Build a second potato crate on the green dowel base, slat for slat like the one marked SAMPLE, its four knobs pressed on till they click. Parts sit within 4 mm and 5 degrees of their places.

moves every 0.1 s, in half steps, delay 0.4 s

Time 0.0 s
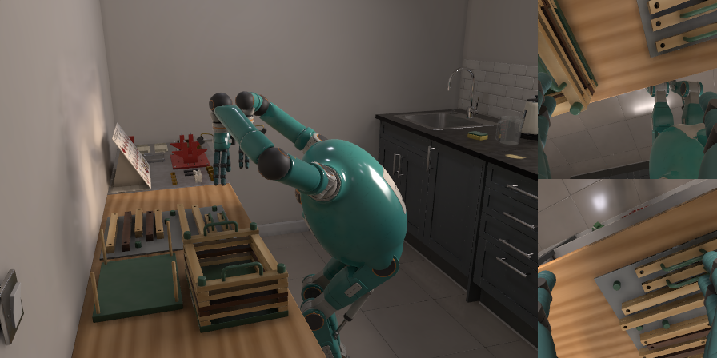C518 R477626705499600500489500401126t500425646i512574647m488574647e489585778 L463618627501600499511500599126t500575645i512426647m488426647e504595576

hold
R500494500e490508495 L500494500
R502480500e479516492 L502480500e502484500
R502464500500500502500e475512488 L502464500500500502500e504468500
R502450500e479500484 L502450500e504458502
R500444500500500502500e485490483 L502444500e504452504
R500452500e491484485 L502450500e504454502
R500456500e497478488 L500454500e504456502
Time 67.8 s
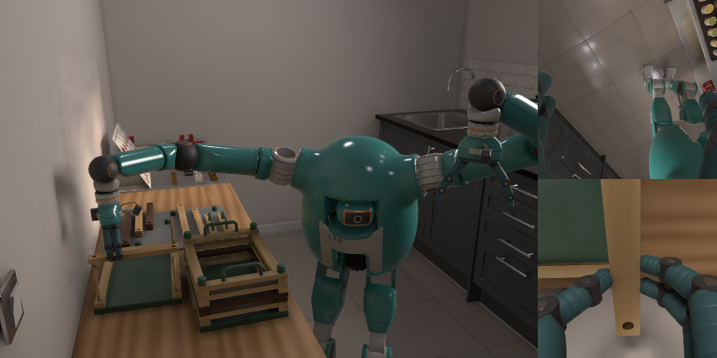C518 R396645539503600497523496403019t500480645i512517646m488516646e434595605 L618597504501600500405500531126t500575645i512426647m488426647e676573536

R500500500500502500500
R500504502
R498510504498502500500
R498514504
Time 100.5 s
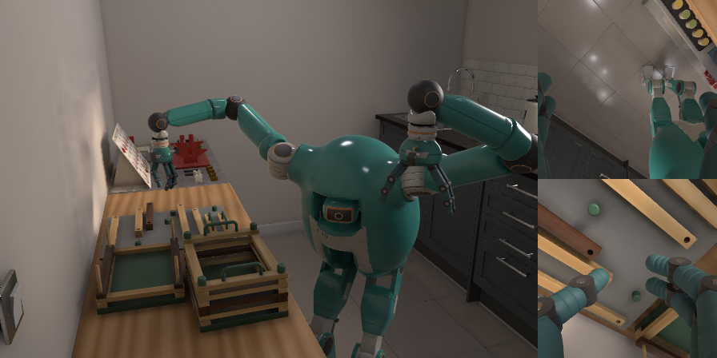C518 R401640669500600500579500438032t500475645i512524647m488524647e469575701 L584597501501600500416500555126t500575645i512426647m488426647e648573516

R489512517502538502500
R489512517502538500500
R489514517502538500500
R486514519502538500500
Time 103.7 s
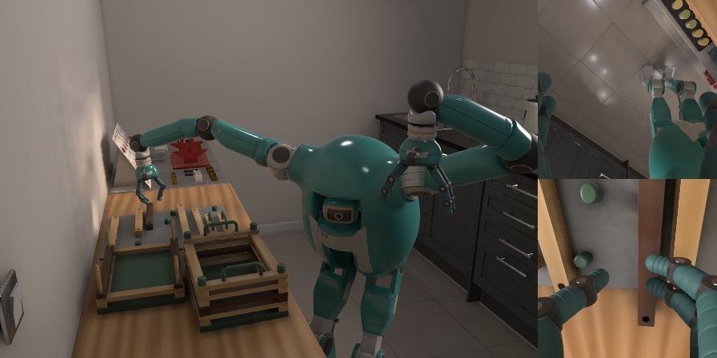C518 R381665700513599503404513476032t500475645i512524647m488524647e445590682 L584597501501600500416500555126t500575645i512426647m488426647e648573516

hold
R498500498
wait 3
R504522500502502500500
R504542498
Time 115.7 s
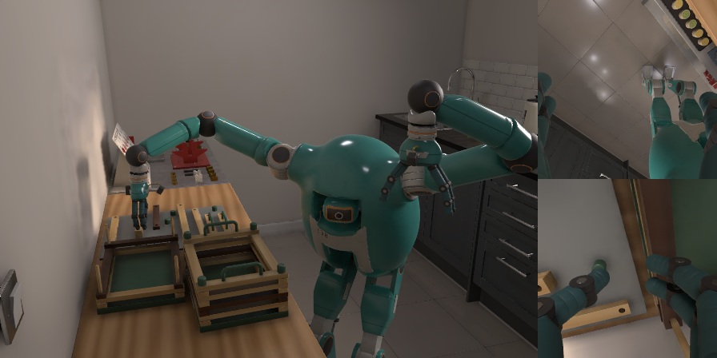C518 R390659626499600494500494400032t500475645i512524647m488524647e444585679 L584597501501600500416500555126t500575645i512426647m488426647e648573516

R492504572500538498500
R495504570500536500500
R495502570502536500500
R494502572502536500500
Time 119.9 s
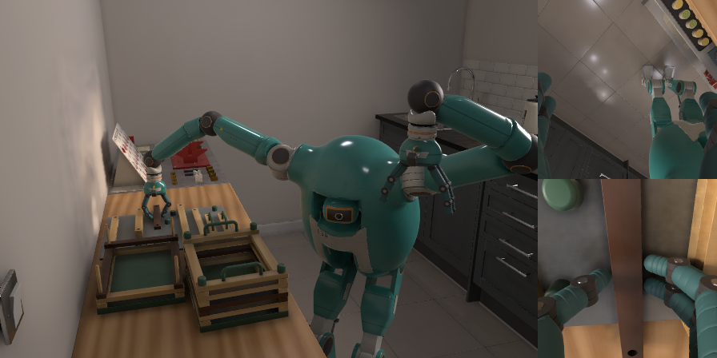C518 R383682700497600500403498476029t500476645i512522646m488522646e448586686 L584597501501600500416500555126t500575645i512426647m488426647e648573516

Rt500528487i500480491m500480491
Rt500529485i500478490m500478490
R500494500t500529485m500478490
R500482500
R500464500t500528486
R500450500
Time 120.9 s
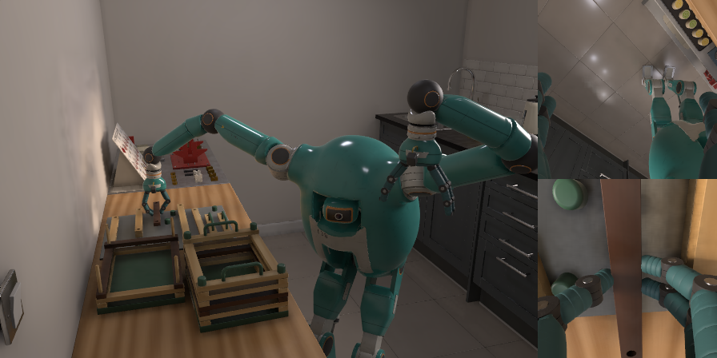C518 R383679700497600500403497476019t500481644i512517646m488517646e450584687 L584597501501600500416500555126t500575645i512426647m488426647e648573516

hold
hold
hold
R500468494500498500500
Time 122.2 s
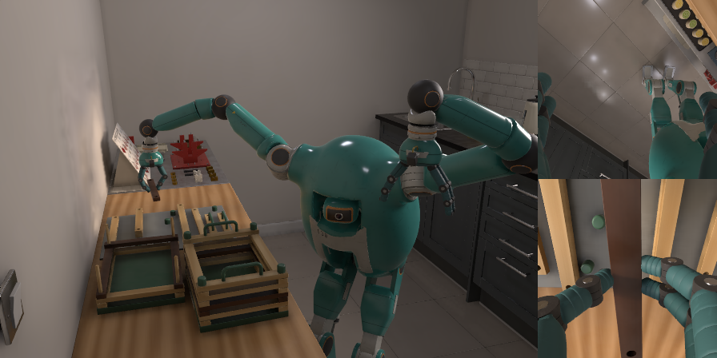C518 R385649688497600500406497465019t500481644i512517646m488517646e460571690 L584597501501600500416500555126t500575645i512426647m488426647e648573516

R518496395498470500500
R518496397500470500500
R516496397500470500500
R516496397498470500500
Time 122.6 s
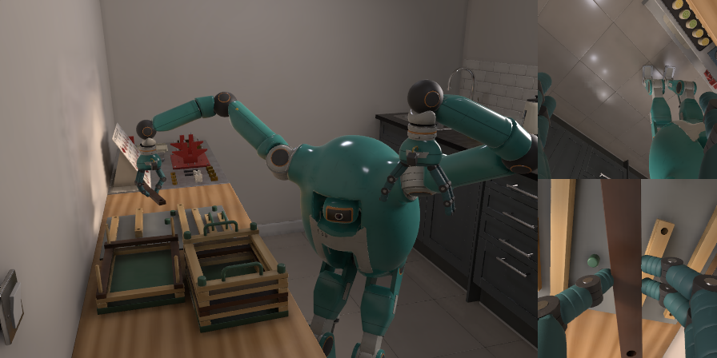C518 R389646666498600499416498445019t500481644i512517646m488517646e460569688 L584597501501600500416500555126t500575645i512426647m488426647e648573516

R516496397498472500500
R518496397500472500500
R516496397500470500500
R514496395498470500500
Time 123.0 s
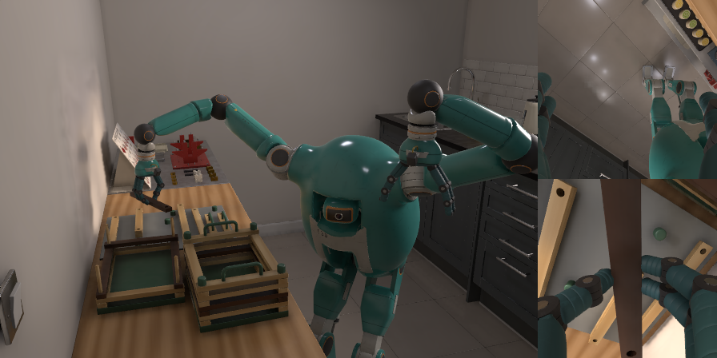C518 R393645643497600499431497428019t500481644i512517646m488517646e456572685 L584597501501600500416500555126t500575645i512426647m488426647e648573516

R514496397498470500500
R516496397500470500500e451572436
R516496397500472500500
R516494395500472500500
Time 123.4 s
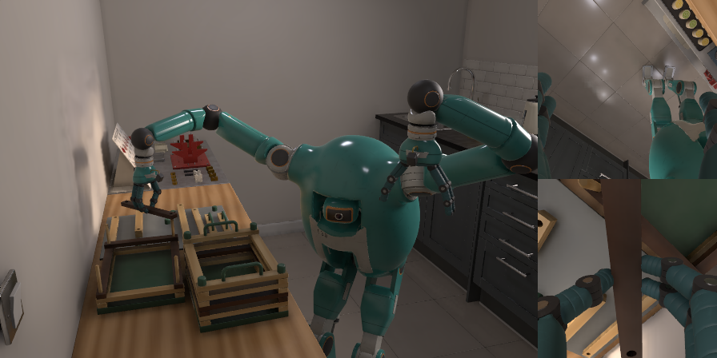C518 R397644620498600498448497414019t500481644i512517646m488517646e446581679 L584597501501600500416500555126t500575645i512426647m488426647e648573516

R514498397500470500500
R514496395498470502500
R516496397498470502500
R516496397500472500500
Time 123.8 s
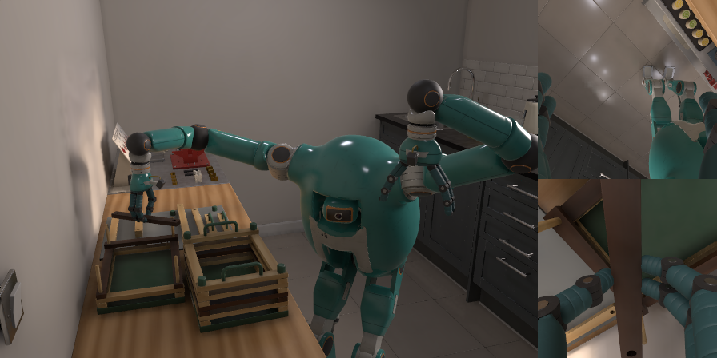C518 R400643598499600497468497405019t500481644i512517646m488517646e436597665 L584597501501600500416500555126t500575645i512426647m488426647e648573516

R514498399500472500500
R514498401498472500500
R513502409498474502500
R513506417500476502500
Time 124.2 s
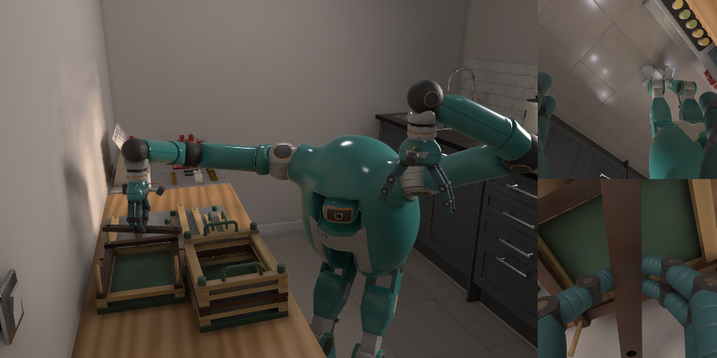C518 R404642575500600497490497401019t500481644i512517646m488517646e432606644 L584597501501600500416501555126t500575645i512426647m488426647e648573516

R509516431500482502500
R506524448498486500500
R502518472498492500500
hold
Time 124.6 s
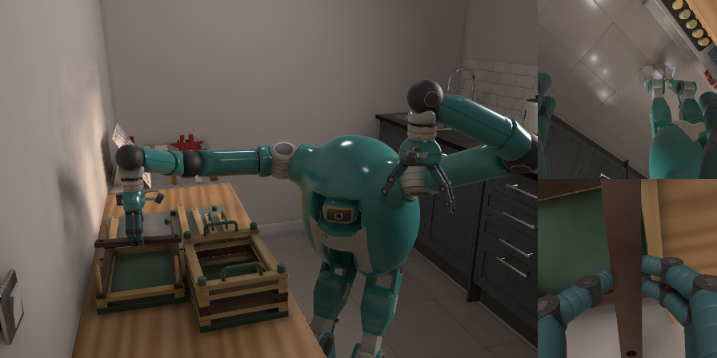C518 R407642556501600497509497400019t500481644i512517646m488517646e434607622 L584597501501600500416501555126t500575645i512426647m488426647e648573516

hold
hold
R498506504
R498512506
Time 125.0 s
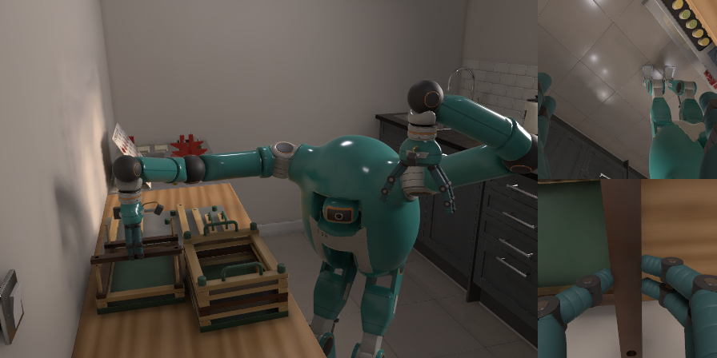C518 R410646542501600497522496403019t500481644i512517646m488517646e438608610 L584597501501600500416500555126t500575645i512426647m488426647e648573516

R498514504498500500500
R498512502
R500518502e496502506
R502528500
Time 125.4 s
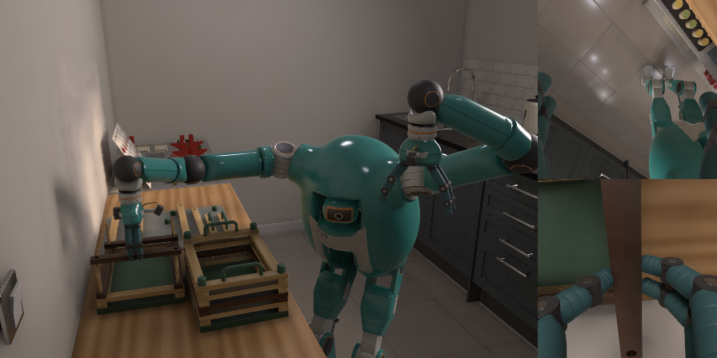C518 R409646542501600496522496403019t500481644i512517646m488517646e438608611 L584597501501600500416500555126t500575645i512426647m488426647e648573516

R502548500
R500564500
R500566500
R502558500
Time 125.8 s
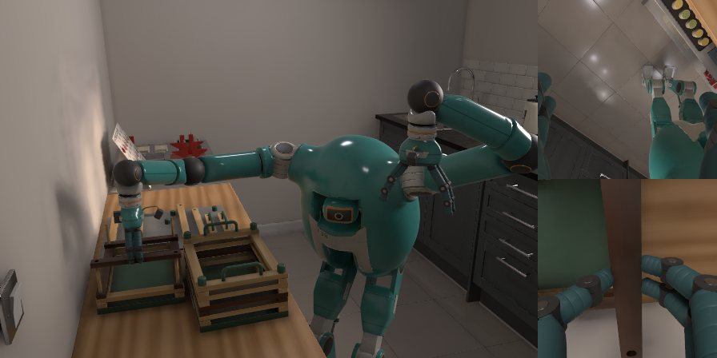C518 R409650543501600496522496403019t500481644i512517646m488517646e437610612 L584597501501600500416500555126t500575645i512426647m488426647e648573516

R502544500
R500528500
R500514500
hold
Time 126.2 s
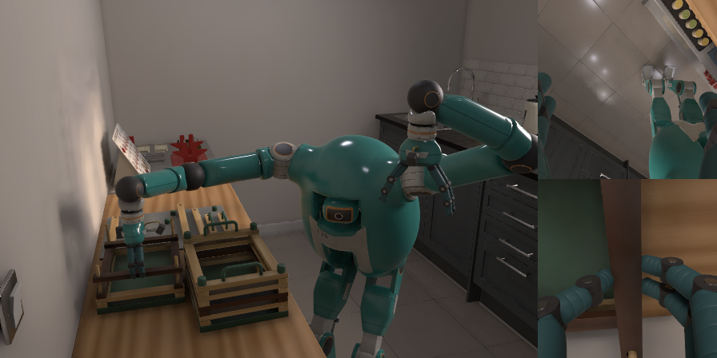C518 R409662543501600496522496403019t500481644i512517646m488517646e437616614 L584597501501600500416500555126t500575645i512426647m488426647e648573516

hold
hold
hold
hold
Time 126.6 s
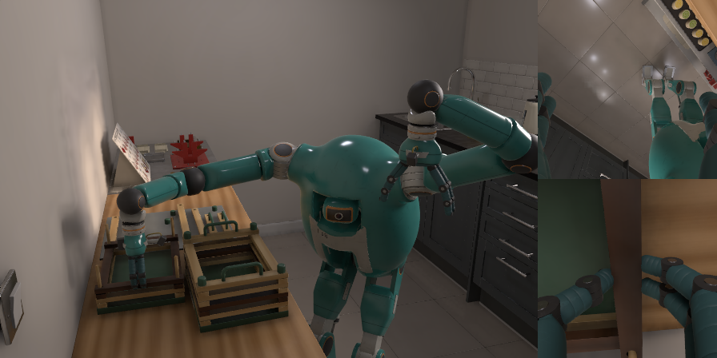C518 R409669543501600496522495403019t500481644i512517646m488517646e437619615 L584597501501600500416500555126t500575645i512426647m488426647e648573516

hold
hold
Rt500514495i500488496m500488496
Rt500499500i500499500m500499500
Rt500499500i500501500m500501500
Rt500498500i500503500m500503500
Rt500498500i500504500m500504500
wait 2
Ri500502500m500502500
R500484504t500499500i500502500m500502500
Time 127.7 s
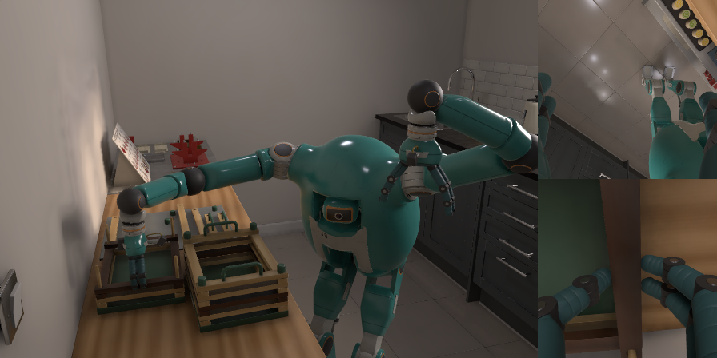C518 R409669543501600496522495403025t500478645i512520646m488520647e437619615 L584597501501600500416500555126t500575645i512426647m488426647e648573516

R499458514t500498500
R500436530502500500500
R498428548i500501500
R497430564504500500500
R494438576e485466567
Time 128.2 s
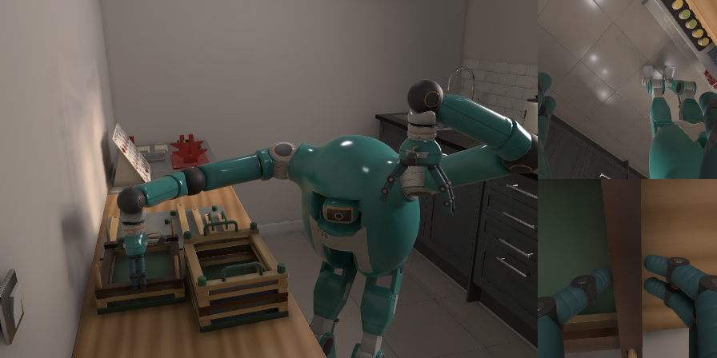C518 R409668543501600496522496403030t500476645i512523647m488523647e437619615 L584597501501600500416500555126t500575645i512426647m488426647e648573516

R496444578504498500500
R496448580
R496450578504500498500e497458568
R494452576e501454564
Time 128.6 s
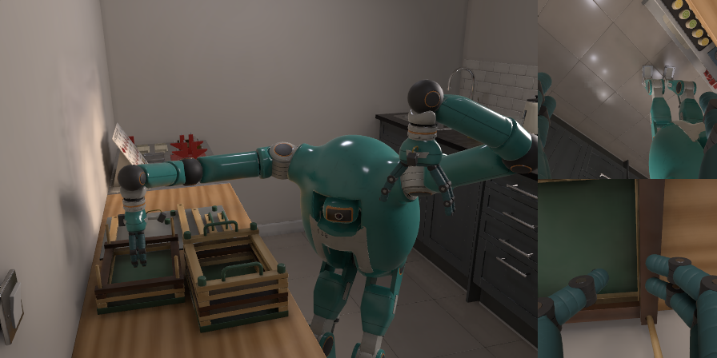C518 R408653553500600497522497403032t500475645i512524647m488524647e434612623 L584597501501600500416500555126t500575645i512426647m488426647e648573516

R496462556502500500500
R498482526
hold
hold
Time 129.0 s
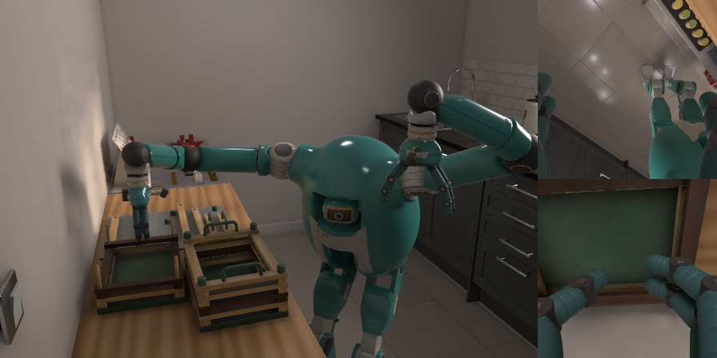C518 R407641570500600499523499403032t500475645i512524647m488524647e432604639 L584597501501600500416500555126t500575645i512426647m488426647e648573516

R500500500
B500500495
B500500481
B500501463
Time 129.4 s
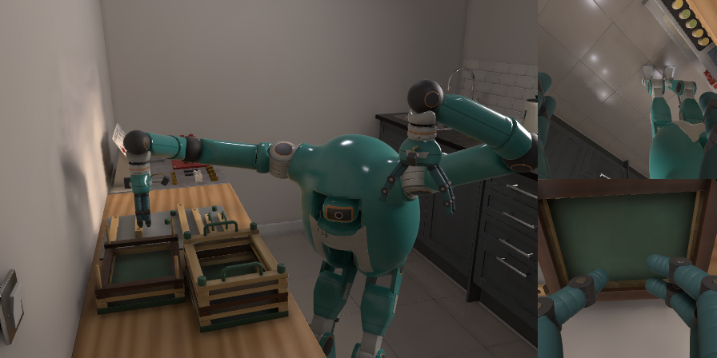C518 R406636577500600500523500403033t500475645i512524647m488524647e432601645 L584597501501600500416500555126t500575645i512426647m488426647e648573516

B499501451
B499500450
B499500460
B500500477
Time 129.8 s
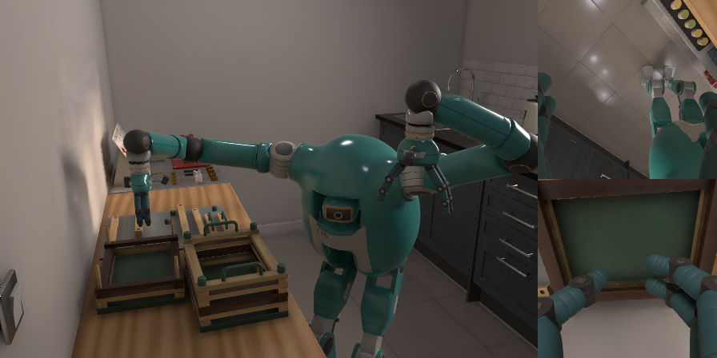C518 R406636581500600500521500402033t500475645i512525647m488524647e432601648 L581597500500600500418500557126t500575645i512426647m488426647e646573515

hold
hold
hold
hold
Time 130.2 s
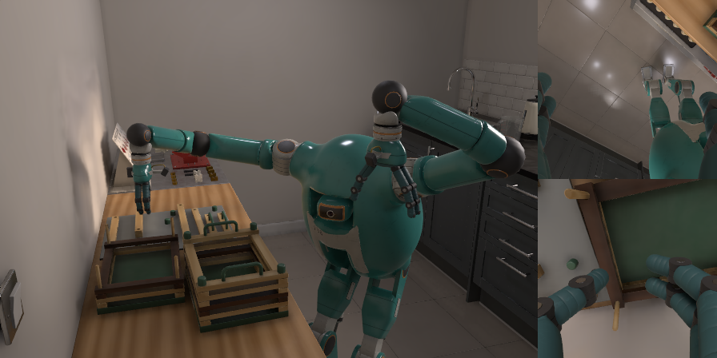C518 R401636605500600499507500400033t500475645i512525647m488524647e437601668 L563597501501600500426500568126t500575645i512426647m488426647e629573506

hold
hold
R502500504500502500500
R504500528500514500500
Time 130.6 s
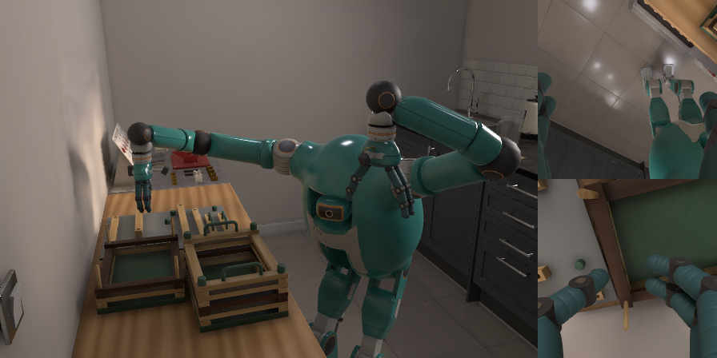C518 R401636607500600500506500400033t500474645i512525647m488524647e438601669 L562597501501600500427500568126t500575645i512426647m488426647e628573505

R508502557500526500500
R510510573500534500500
R512518579500538500500
R512524579498538500500
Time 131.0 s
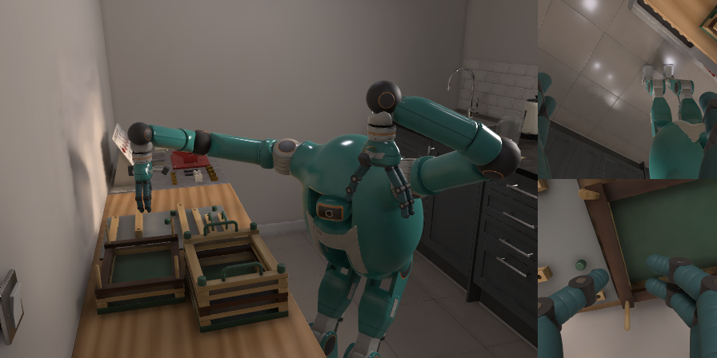C518 R401636608500600500504500400033t500475645i512525647m488524647e438601669 L562597501501600500427500568126t500575645i512426647m488426647e628573505

R512524579498538498500
R512526579500538498500
R512526579500538500500
R512528579500538500500
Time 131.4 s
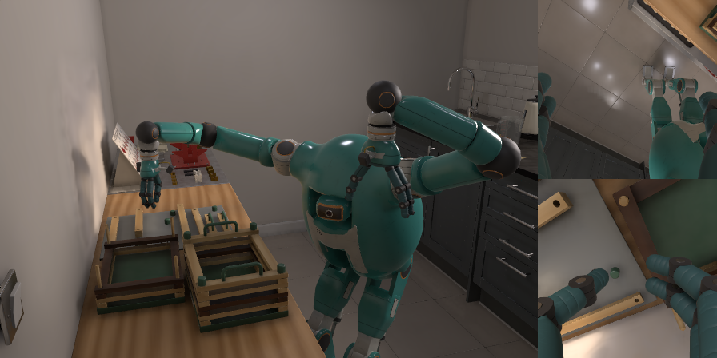C518 R403639624499600500478499403033t500474645i512525647m488524647e443597684 L562597501501600500427500568126t500575645i512426647m488426647e628573505

R512526579498538500500
R512526579498538500500
R512526581500538500500
R512526579500538500500
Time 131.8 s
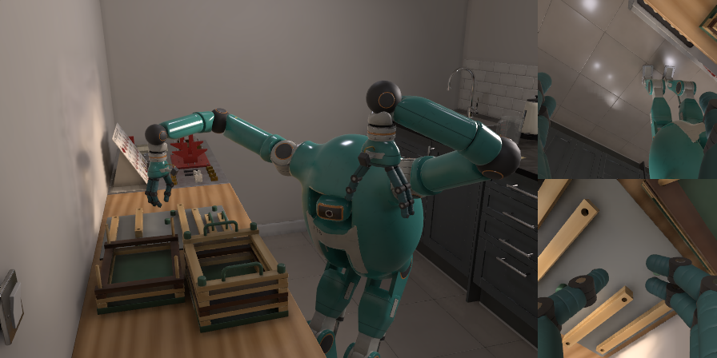C518 R405645641499600499451499413033t500474645i512525647m488524647e453586698 L562597501501600500427500568126t500575645i512426647m488426647e628573505

R512526579498538500500
R512526579500538500500
R512528579500538500500
R512530579500538500500
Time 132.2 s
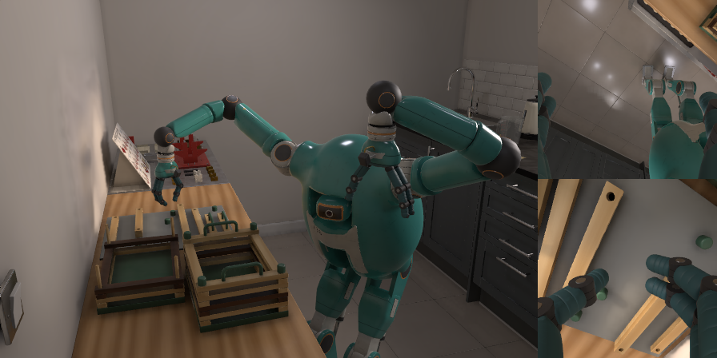C518 R407651659498600499428498431033t500474645i512525647m488524647e465575704 L562597501501600500427500568126t500575645i512426647m488426647e628573505

R510530577500538500500
R511534569500534500500
R510534555500528500500
R505522533
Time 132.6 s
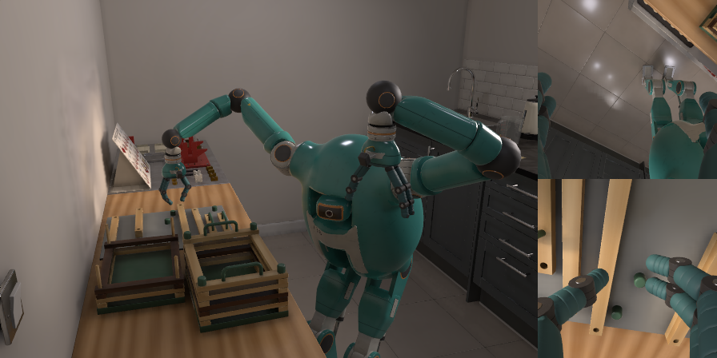C518 R410657676498600499411498454033t500474645i512525647m488524647e472569706 L562597501501600500427500568126t500575645i512426647m488426647e628573505

R501508510500504500500
hold
hold
R498526502502498502500
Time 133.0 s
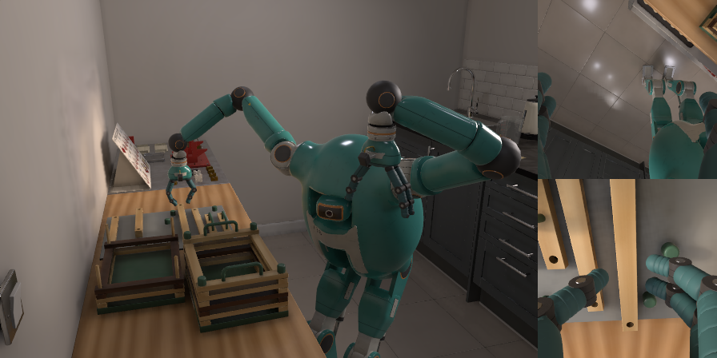C518 R412664690498600499403498475033t500474645i512525647m488524647e475567707 L562597501501600500427500568126t500575645i512426647m488426647e628573505

R496552506
R496556504500498502500
R496546502500498502500
R500536502
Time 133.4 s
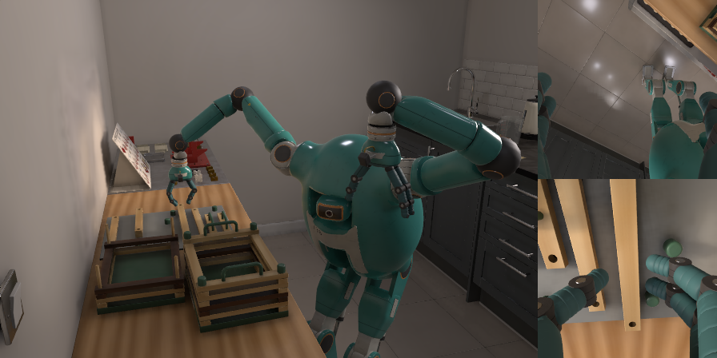C518 R411665691497600499403497476033t500474645i512525647m488524647e475567708 L562597501501600500427500568126t500575645i512426647m488426647e628573505

R500528500
R500516500
hold
hold
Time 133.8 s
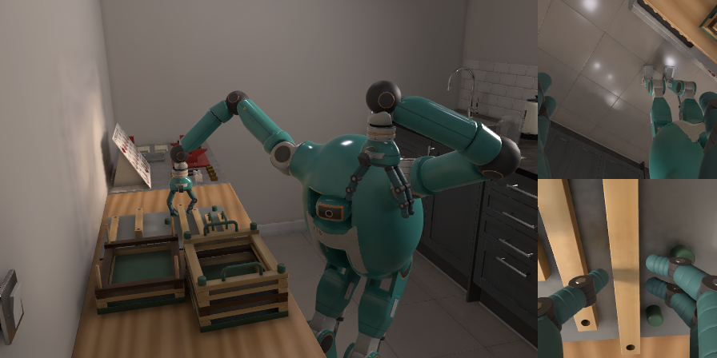C518 R411676691496600500403497474033t500474645i512525647m488524647e471571707 L562597501501600500427500568126t500575645i512426647m488426647e628573505

hold
Rt500504501i500495500m500495500
hold
Rt500504500i500495500m500495500
Rt500505500i500495500m500495500
Rt500501500i500495500m500495500
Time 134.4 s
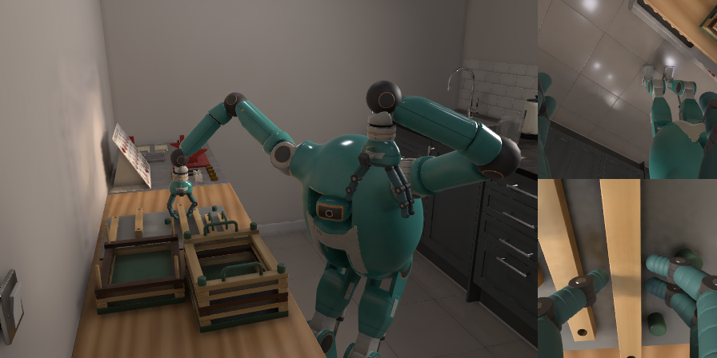C518 R411679691496600500403496474033t500474645i512525647m488524647e469572707 L562597501501600500427500568126t500575645i512426647m488426647e628573505

Ri500499500m500499500
Rt500512496i500492497m500491497
Rt500524489i500484493m500483493
Rt500531484i500477490m500477490
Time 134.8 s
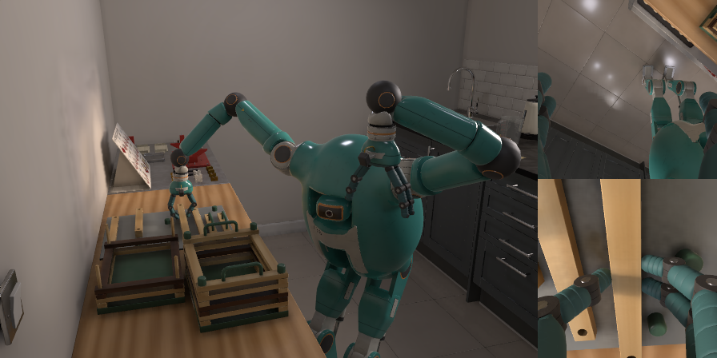C518 R411679691496600500403496474023t500478646i512519647m488519647e469572707 L562597501501600500427500568126t500575645i512426647m488426647e628573505

Rm500477489
R500492500t500529485i500477490m500476489
R500480500
R500464500
R500452500
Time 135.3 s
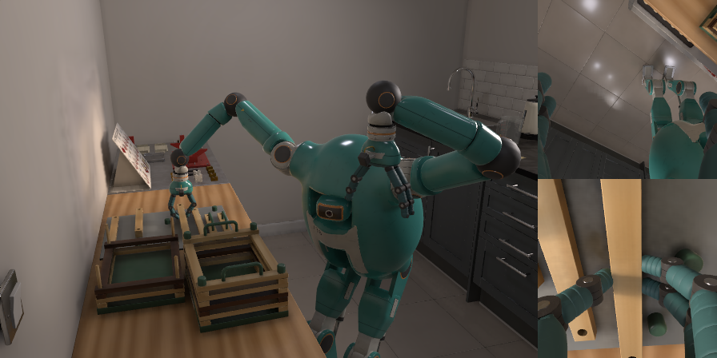C518 R411679691496600500403496474020t500481645i512518646m488518647e469572707 L562597501501600500427500568126t500575645i512426647m488426647e628573505

R500444500e527484510
R500438500
R500452500
R500478500
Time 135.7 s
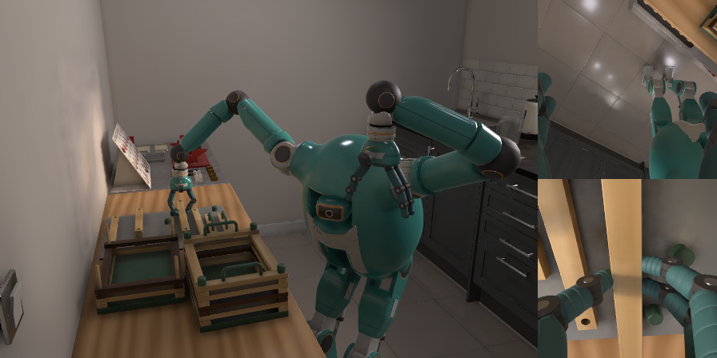C518 R411674691496600500403496474019t500481645i512518646m488518646e471571707 L562597501501600500427500568126t500575645i512426647m488426647e628573505

hold
hold
R500500500
R501484492
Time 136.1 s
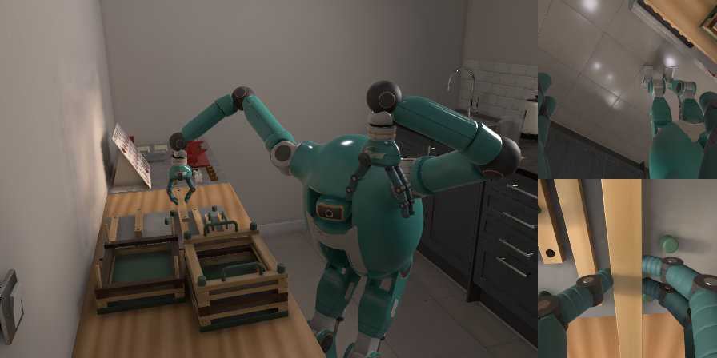C518 R411663691496600500403496474019t500481645i512518646m488518646e476567708 L562597501501600500427500568126t500575645i512426647m488426647e628573505

R502458478
R506446454
R510450429
R511460411
R512470401
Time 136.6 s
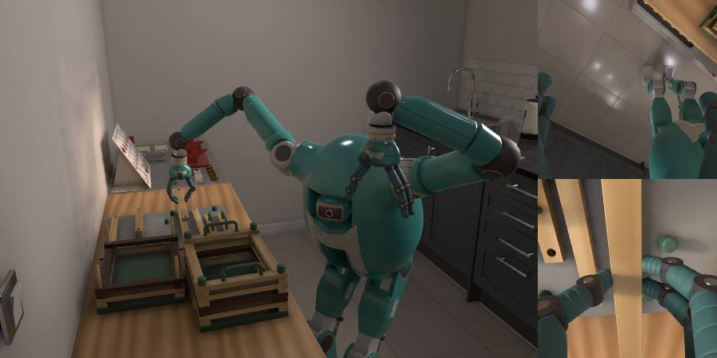C518 R411661691496600500403496474019t500481645i512518646m488518646e477567708 L562597501501600500427500568126t500575645i512426647m488426647e628573505

R512478399
R512482399498500502500
R512484399
R512482399
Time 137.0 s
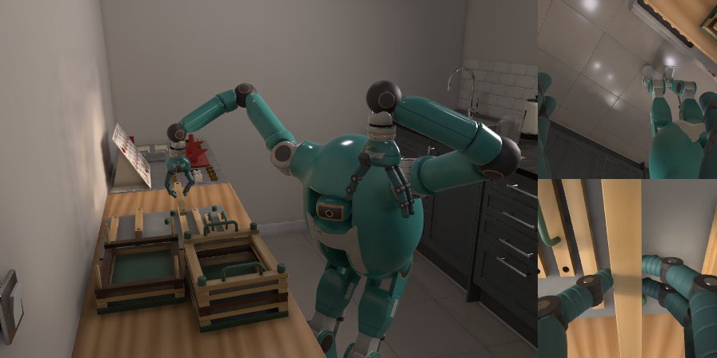C518 R412651677496600500403496475019t500481645i512518646m488518646e478564707 L562597501501600500427500568126t500575645i512426647m488426647e628573505

R512482399
R512482399
R510482398498500502500
R510480398
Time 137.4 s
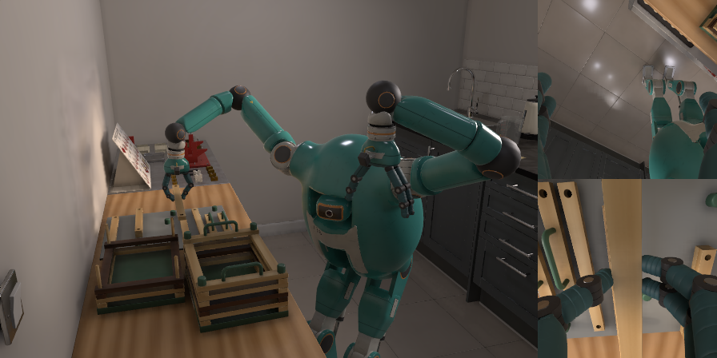C518 R415646654495600499403495475019t500481645i512518646m488518646e471566703 L562597501501600500427500568126t500575645i512426647m488426647e628573505

R508482398498502502500e409638437
R508482398e423610408
R510482398e444566399
R511490405500500502500e463524407
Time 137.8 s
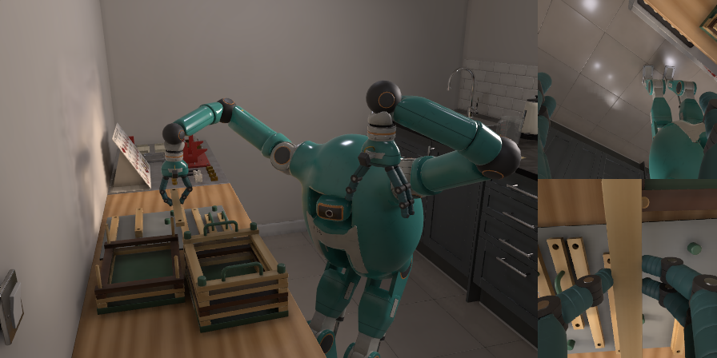C518 R418642632495600498403495475019t500481645i512518646m488518646e457580699 L562597501501600500427500568126t500575645i512426647m488426647e628573505

R511500413498500502500e478502426
R510514425e485498437
R507528442e490508453
R505538462e494514473
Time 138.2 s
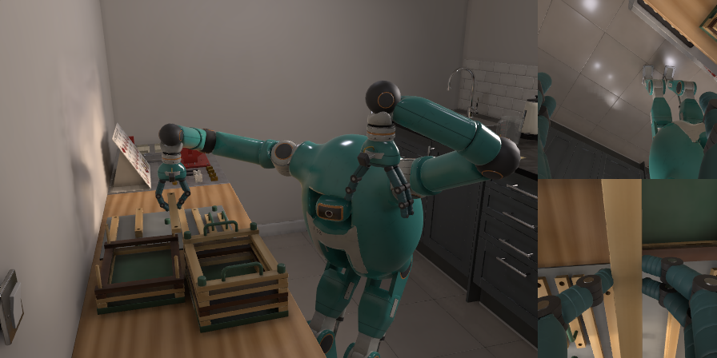C518 R421639610495600498403495476019t500481645i512518646m488518646e441603681 L562597501501600500427501568126t500575645i512426647m488426647e628573505

R503536482498502500500
R500518494
hold
hold
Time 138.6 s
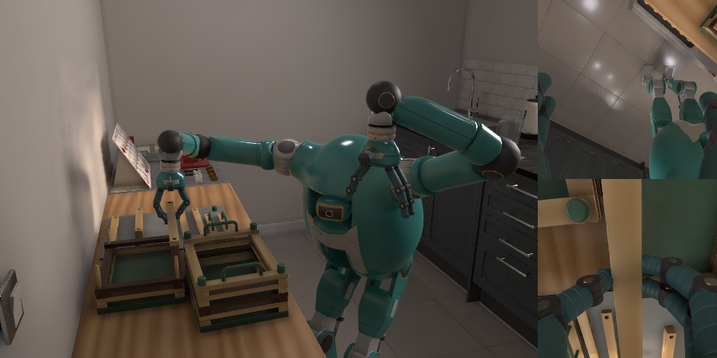C518 R423641593494600498403494476019t500481645i512518646m488518646e437604666 L562597501501600500427500568126t500575645i512426647m488426647e628573505

hold
R504506502
R506512502500500498500
R504514502
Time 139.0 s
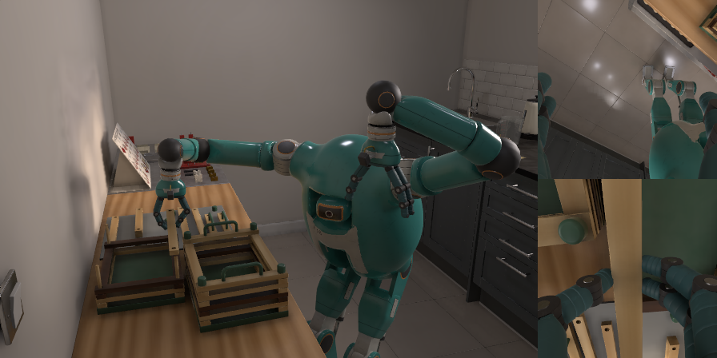C518 R423646591494600497403494477019t500481645i512518646m488518646e436606665 L562597501501600500427500568126t500575645i512426647m488426647e628573505

R502516500
R502528500
R500542500
R500558500
R500564500
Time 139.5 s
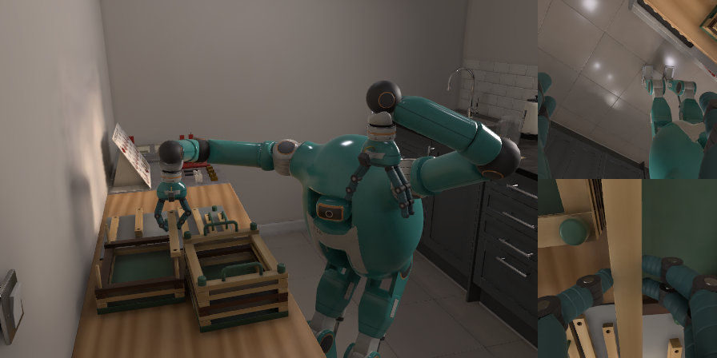C518 R424648591495600497403494477019t500481645i512518646m488518646e436607665 L562597501501600500427500568126t500575645i512426647m488426647e628573505

R500554500
R500536500
R500516500
R500504500
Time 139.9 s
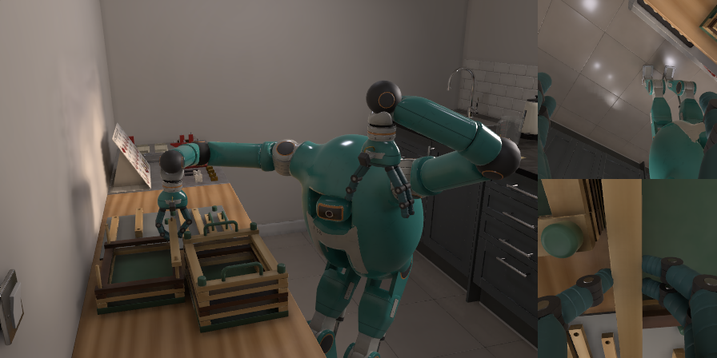C518 R424657591495600497403494477019t500481645i512518646m488518646e436610667 L562597501501600500427500568126t500575645i512426647m488426647e628573505

R500500500
Rt500528486i500476489
Rt500522491i500482493m500481493
Rt500508498i500494498m500493498
